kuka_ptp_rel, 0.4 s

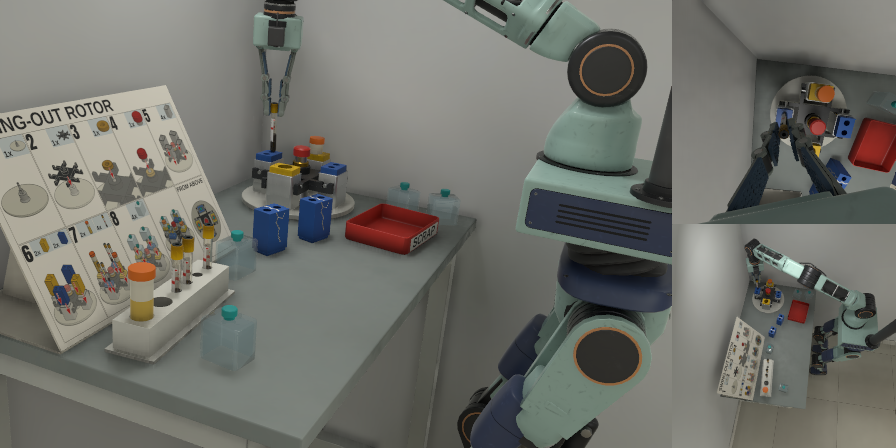R joints -2 62 -46 52 39 76 36, 662 -197 197, 1 -4 -100, -93 -36 0, 15. Torso joints 398. Base. Camera -4 1139 468, 33 -88 -33, -92 -38 9

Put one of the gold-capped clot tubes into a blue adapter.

PTP_REL {A1 -0.55, A2 1.47, A3 1.33, A4 3.38, A5 0.53, A6 -4.72, A7 -1.02}
GRIP(9.5)
